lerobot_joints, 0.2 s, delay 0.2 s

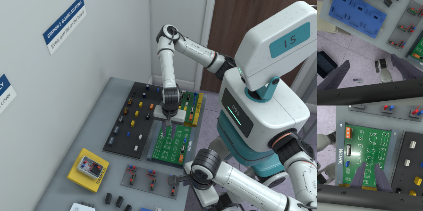R joints 122 32 -112 115 -67 76 20, 380 -113 57, 0 0 -100, 82 -58 0, 28. L joints 127 48 -102 97 -64 102 -131, 436 251 190, 0 0 -100, 0 -100 0, 128. Torso joints 256. Base. Camera 659 508 1040, -23 -62 -75, -94 34 0
{"right_j1.pos": 121.5, "right_j2.pos": 32.1, "right_j3.pos": -112.5, "right_j4.pos": 114.9, "right_j5.pos": -67.2, "right_j6.pos": 75.7, "right_j7.pos": 19.8, "right_grip.pos": 22, "left_j1.pos": 126.6, "left_j2.pos": 47.9, "left_j3.pos": -102.3, "left_j4.pos": 96.6, "left_j5.pos": -64.0, "left_j6.pos": 102.3, "left_j7.pos": -131.1, "left_grip.pos": 100, "t1.pos": 256.4, "forward.pos": 0.0, "left.pos": 0.0, "turn_left.pos": 0.0}

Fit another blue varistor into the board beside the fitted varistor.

{"right_j1.pos": 117.2, "right_j2.pos": 33.9, "right_j3.pos": -114.2, "right_j4.pos": 97.2, "right_j5.pos": -68.8, "right_j6.pos": 80.0, "right_j7.pos": 1.8, "right_grip.pos": 22, "left_j1.pos": 126.6, "left_j2.pos": 47.9, "left_j3.pos": -102.3, "left_j4.pos": 96.6, "left_j5.pos": -64.0, "left_j6.pos": 102.3, "left_j7.pos": -131.1, "left_grip.pos": 100, "t1.pos": 256.4, "forward.pos": -0.2, "left.pos": 0.0, "turn_left.pos": 0.0}
